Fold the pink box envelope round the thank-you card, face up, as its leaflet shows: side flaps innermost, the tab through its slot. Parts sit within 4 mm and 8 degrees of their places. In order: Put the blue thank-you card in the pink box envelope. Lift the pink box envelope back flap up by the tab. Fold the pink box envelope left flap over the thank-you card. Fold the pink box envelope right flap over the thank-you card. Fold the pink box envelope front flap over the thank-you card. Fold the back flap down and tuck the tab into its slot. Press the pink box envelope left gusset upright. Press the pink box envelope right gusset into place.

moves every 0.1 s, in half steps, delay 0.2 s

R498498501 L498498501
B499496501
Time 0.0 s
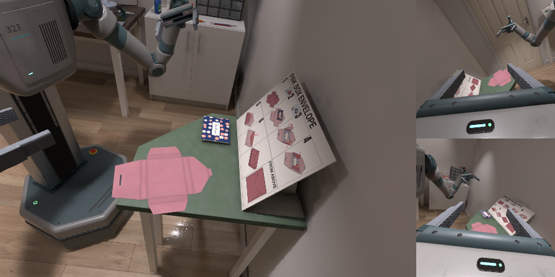C544 R430573328558507581581480444128e354640298 L480574460505506400408539498128e446648536

B497486505
B494472509
B491459513
B488449516
B487442519
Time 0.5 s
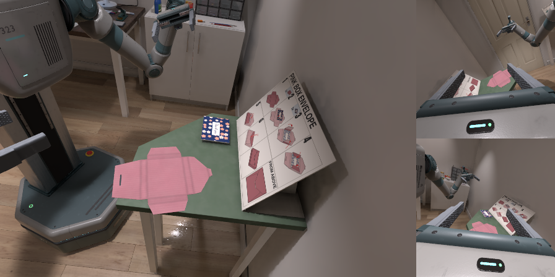C544 R427572322556507582582480446128e351640289 L474575455507506400408539496128e438648530

B486438520
B487439520
B488443519
B489451516
B491461513
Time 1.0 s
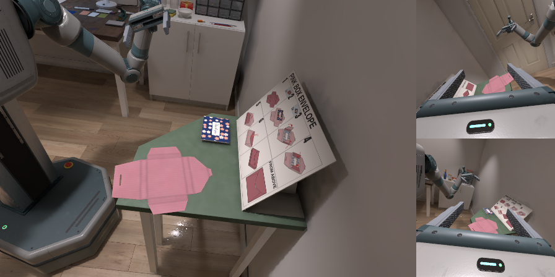C544 R416573301550507586585480452128e344640263 L454574436514507401409539490128e414648510

B494474508
B497488504
hold
hold
hold
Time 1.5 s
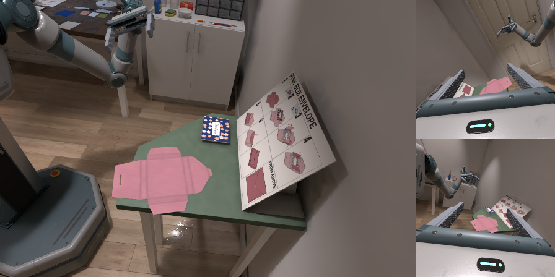C544 R413573293548507588587480454128e342640253 L447574429517507402409539487128e404648502

hold
hold
hold
hold
R522518516497504514460 L521516499507500503500
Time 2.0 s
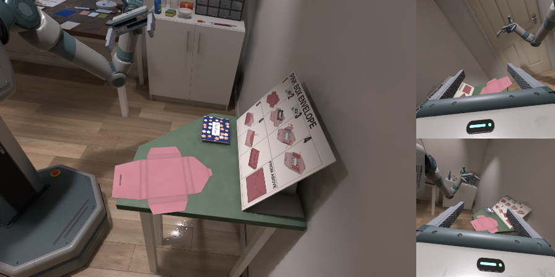C544 R413573293548507588587480454128e341640253 L447574429517507402409539487128e405648502

R545538530494508528460 L543532496516500506500
R565556542490512540460 L567552493525500510500
R570562546489514543460 L581560493529498512500
R570564546489514545460 L588566493532498513500
R570564546489514545460 L588566493533498514500
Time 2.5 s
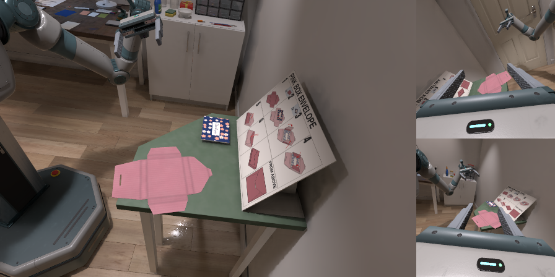C544 R423581299550521584587495450047e342637251 L457582428515519403407536492128e408643505

R571564545489514545466e547466489 L588566493533498514500e549450509
R571564545489516545500e559470496 L588566493535498513500e553450502
R570564546489516545500 L588566493534498512500
R570564546489516545500 L588566496534498512500
R568564547488514544500 L588564496534496512500
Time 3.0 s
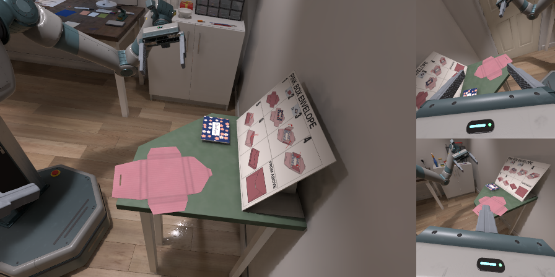C544 R438595309547544577579518441000e352629248 L477596426512543411404527500128e419633507

R568562547488514544500 L588564496535496513500
R568562547489514545500 L588564496534496512500
R567562545489516545500 L588564496534498512500e560438476
R567562545489516545500 L588564496534498512500e562438470
R565560546488514544500 L588562496534498512500e563436462
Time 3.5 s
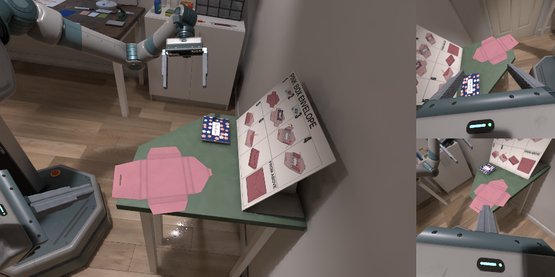C544 R453609319536564568563537432000e370623253 L496611425507564424401516505128e431622502

R565560546488514544500 L586560497534498512500e564434455
R564558544488514544500 L586560497534498512500e564432445
R562558546488514544500e587458554 L585558495534496512500
R559558543489514543500e580454551 L578556495531496511500
R548556534491512534500 L554548496523498507500
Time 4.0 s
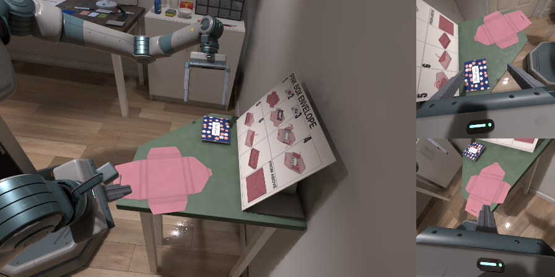C544 R468622329517579559541549423000e390617264 L515625425499581441400504507128e444607493

R531550523493510523500 L531540497
R515532512 L511524498
L502510499
hold
hold
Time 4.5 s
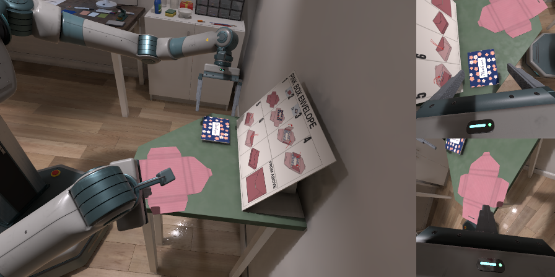C544 R475632334507584555527551418000e398613271 L523633425497586450400500507128e449604485

R499500498
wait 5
R497496499 L496496498
R494496499 L494494499
hold
hold
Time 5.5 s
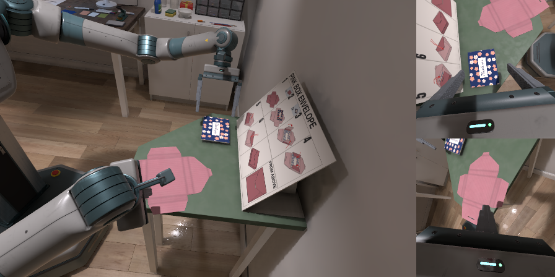C544 R475632334507584555528551418000e398613271 L523633424497586450400500506128e449604485

hold
hold
L506516491501500502500
L512536485
L514554474
L512560471
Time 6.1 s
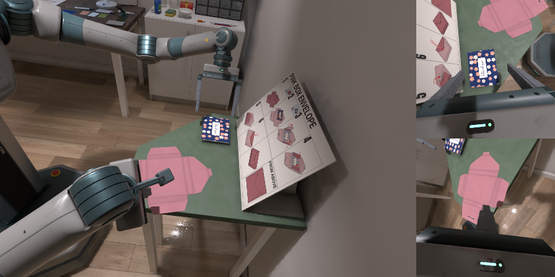C544 R475632334507584554528551418000e398613271 L523634424497587450400500506128e450604484

L506552472
L500540478
L497520488
L497508495
hold
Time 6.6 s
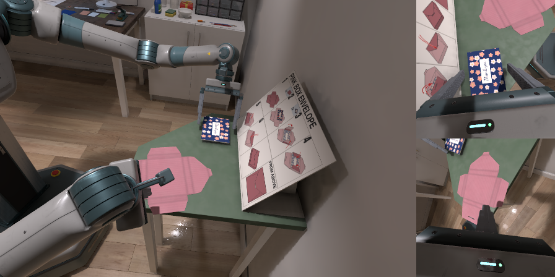C544 R475632334507584555528551418000e398613271 L525646419496587450400499507128e450608480

hold
hold
L497496499500500500468
hold
hold
hold
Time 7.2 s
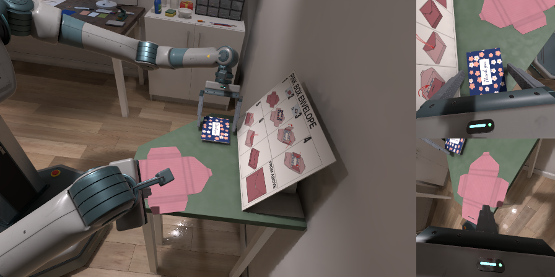C544 R475632334507584555528551418000e398613271 L525646418496587450400499506109e450608480

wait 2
L495486496
L490464488500498500500
L474454467500494500500
L452462436500492500500e494522490
L432482408500490500500
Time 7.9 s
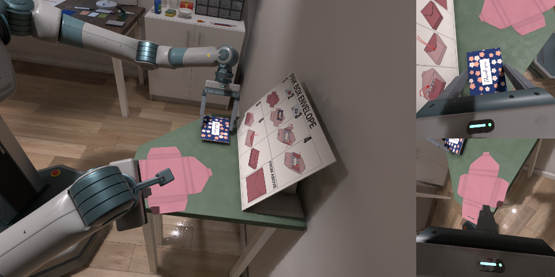C544 R475632334507584555528551418000e398613271 L525643417497587450400499506107e450607480

L425494394500488500500
L423498390500486500500
L420500390498486501500
L421500391498488501500
L419500393498488501500e494540449
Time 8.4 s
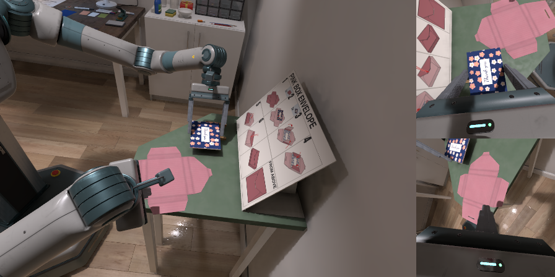C544 R475632334507583555528551418000e398613271 L511640397502587451400500496107e447616477

L421498391500488500500e494538442
L421500391500486500500e494536435
L421502391500486500500e495532432
L423504395498488501500
L434516412498490501500
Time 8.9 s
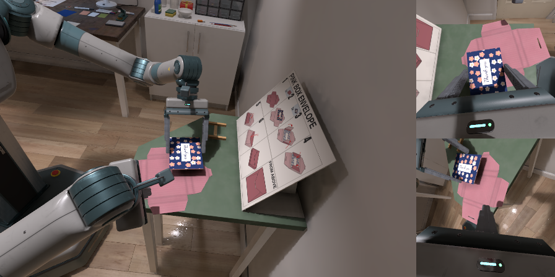C544 R475632334507583555528551418000e398613271 L495640374507587451401500486107e446624465

L456530443
L477534472
L492522491
hold
hold
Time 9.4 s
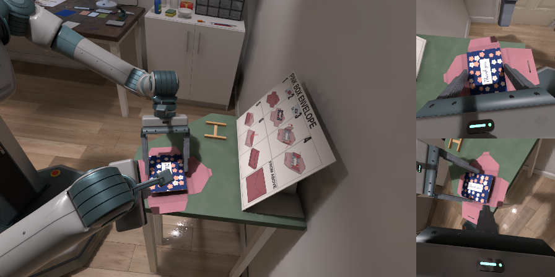C544 R475632334507583555528551418000e398613271 L484645359509587451402499481107e444629458

hold
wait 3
L498498501502498499500
hold
L497504502
L498510504
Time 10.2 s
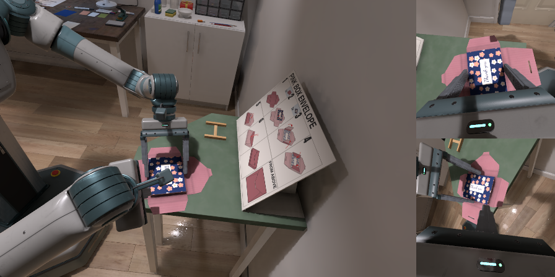C544 R475632334507583555528551418000e398613271 L484646359509587451402499480107e444629458

L496514505
L498510504
L498506504
hold
hold
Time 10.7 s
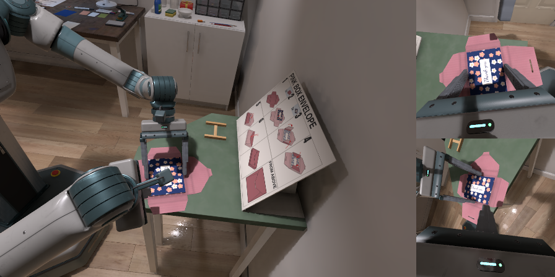C544 R475632334507583555528551418000e398613271 L484649360509587451402500480107e443630459

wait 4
L499498503
hold
hold
hold
L498498501500500500519
hold
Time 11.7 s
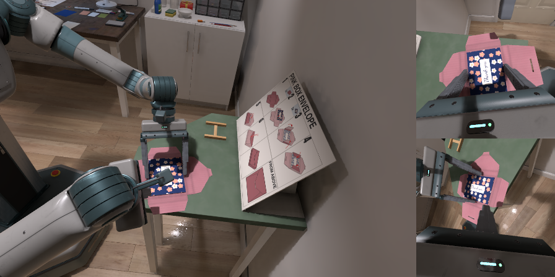C544 R475632334507583555528551418000e398613271 L484649360509587451402500480107e443630459

hold
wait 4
L498490501
L498480501
L498462501
L497452499
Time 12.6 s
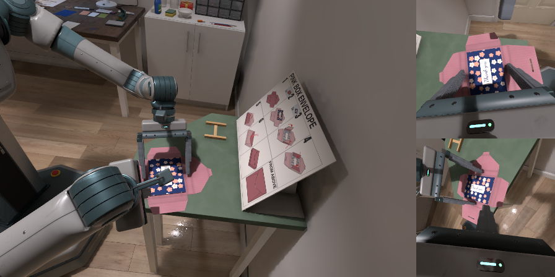C544 R475632334507583555528551418000e398613271 L484648360509587451402499480126e443630459

L497460499
hold
L498492501
hold
hold
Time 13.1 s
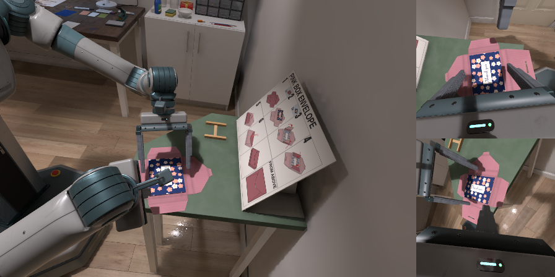C544 R475632334507583555528551418000e398613271 L484641360509587451402500480126e445626458

R499502510 L511490502496486505460
R500506519 L525484505494470509460e498506489
R501512531 L538482507491460513460
R501514535 L542486506490458514460
R500516540 L544490505490458514460
R500518545 L545494507490456514460
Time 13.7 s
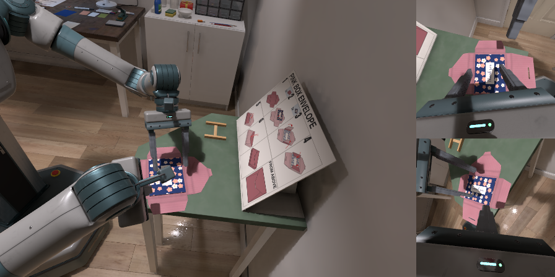C544 R475634338507583555528551418000e399614273 L489639361513585450408492462052e445627457

R501520547 L546498509493456514460
R501520547 L546500509493456514487
R501522547 L546502509493456514500
R500524545 L545502507490456514500
R501526542 L545500507490456514500e496508479
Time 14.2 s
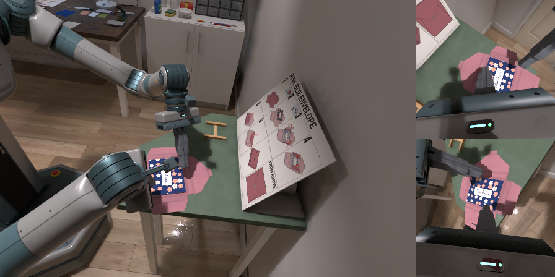C544 R476638347507584554527551418000e401617277 L500639363520584450427479436000e445628455

R501528535 L546500509490456514500e497508476
R502526529 L546502509491456513500
R501526523 L546502509491458513500
R500520519 L545502507491458513500
R499518513 L546500509493456514500
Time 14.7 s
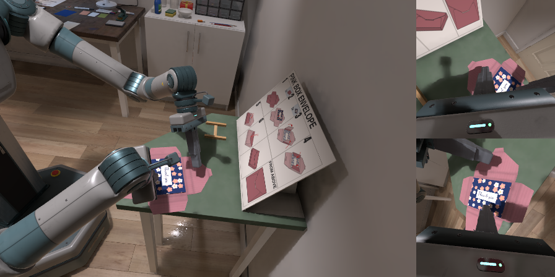C544 R476644355507583555528551418000e402621282 L510640364527583451454467418000e444629451

R500514507 L543502508493456514500
R499514503 L543504508493456514500
R498512501 L544512510491456513500
R497512499 L543520511491458513500
L531532508492466510500
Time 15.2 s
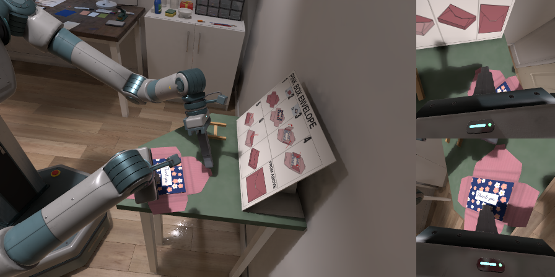C544 R477648357507583555528551418000e401622283 L520641366532584456486458410000e445628446

L522538505494476506500
L511532502
hold
hold
L498500501500500500500
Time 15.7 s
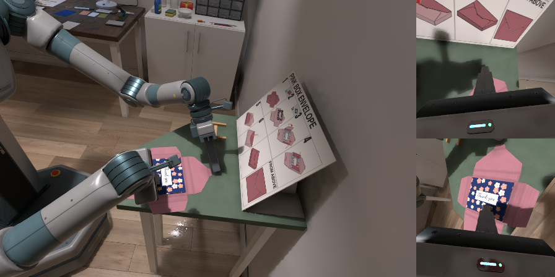C544 R477648357508583555528551419000e401623283 L525648367535583458503454411000e443631444

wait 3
L496502498501500502500
L494506494501502502500
L490506492e494504487
L490502495
L489498498
